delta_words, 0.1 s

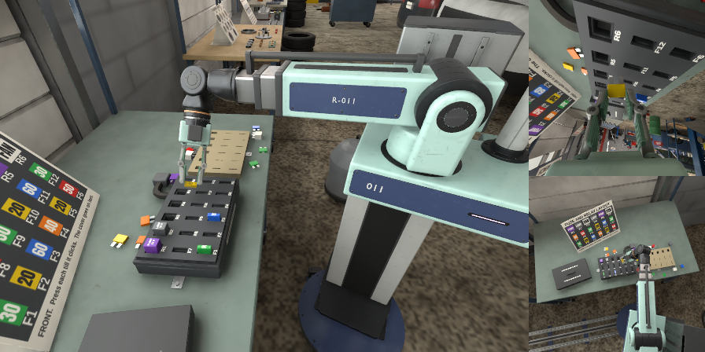R -180 415 522, -12 84 -53, 97 22 12, 28. Base. Camera 537, 0 62 79, 100 0 0

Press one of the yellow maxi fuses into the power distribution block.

R right 38 up 8 near 73 tipnear 22 cw 5 tipright 9 close 4 B500500500
